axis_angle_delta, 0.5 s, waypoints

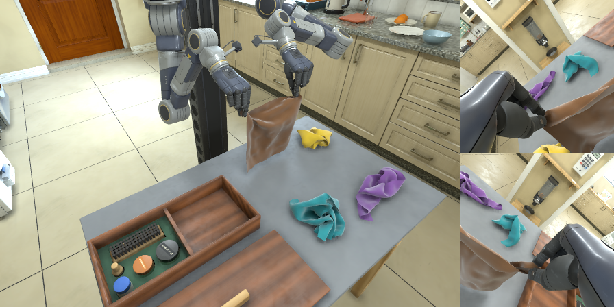R 399 -137 245, 21 3 -98, 97 14 21, 0, tips 14 41 125, 17 52 126, 6 45 63, -10 42 56, -22 41 51. L 398 78 247, 21 -2 -98, -97 9 -22, 0, tips 13 -40 125, 16 -53 126, 6 -45 63, -10 -43 56, -22 -42 51. Base. Camera 954 -519 654, -65 39 -65, 53 85 -3

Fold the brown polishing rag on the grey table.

right position: 1.1 -0.4 -3.2; rotation: -0.15 0.99 0.02 1.7; thumb: 0.3 2.0 -0.8; index: 0.3 -1.8 -0.8; middle: 0.0 -0.1 0.0; ring: 0.0 0.0 0.0; little: 0.1 0.0 0.0
left position: 1.1 -0.3 -3.2; rotation: 0.14 0.99 0.00 1.5; thumb: 0.4 -2.0 -0.8; index: 0.4 2.0 -0.8; middle: 0.0 0.1 0.1; ring: 0.0 0.0 0.0; little: 0.1 0.0 0.0
base: 0.0 0.0 0.0
